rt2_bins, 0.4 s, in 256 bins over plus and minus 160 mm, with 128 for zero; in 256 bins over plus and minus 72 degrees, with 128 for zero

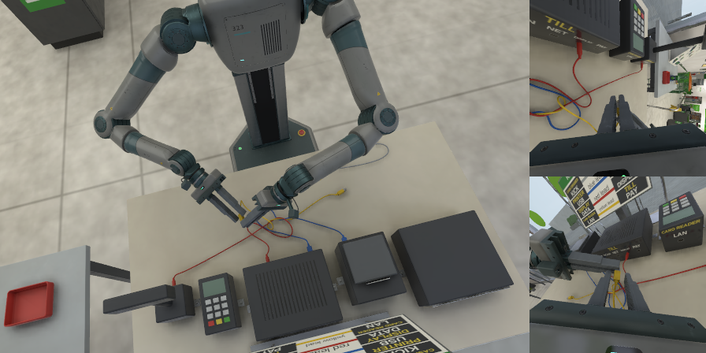R 594 -210 976, 73 53 -44, 16 -75 -64, 31. L 628 -190 977, 16 -75 -64, 13 -63 77, 7. Base. Camera 952 -88 2010, -42 0 -91, 22 97 -10

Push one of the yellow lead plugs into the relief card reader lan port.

0 128 128 128 128 128 128 254 128 128 128 128 128 128 255 128 128 128
